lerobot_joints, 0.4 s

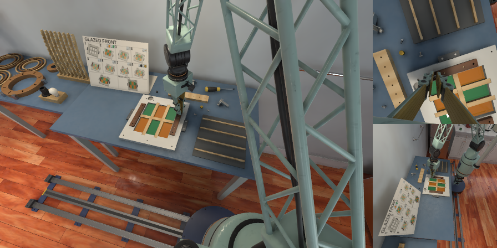R joints -36 40 117 1 24 151, 582 397 911, 0 0 -100, -90 45 0, 9. Torso joints 164. Base. Camera 49 227 1581, 55 13 -82, 24 -97 0
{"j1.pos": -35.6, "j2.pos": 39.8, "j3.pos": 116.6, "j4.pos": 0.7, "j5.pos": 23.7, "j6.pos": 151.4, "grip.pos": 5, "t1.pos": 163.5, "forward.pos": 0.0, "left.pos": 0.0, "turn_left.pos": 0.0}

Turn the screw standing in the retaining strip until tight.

{"j1.pos": -35.7, "j2.pos": 39.7, "j3.pos": 116.8, "j4.pos": 0.0, "j5.pos": 23.2, "j6.pos": 167.0, "grip.pos": 0, "t1.pos": 163.5, "forward.pos": 0.0, "left.pos": 0.1, "turn_left.pos": 0.0}
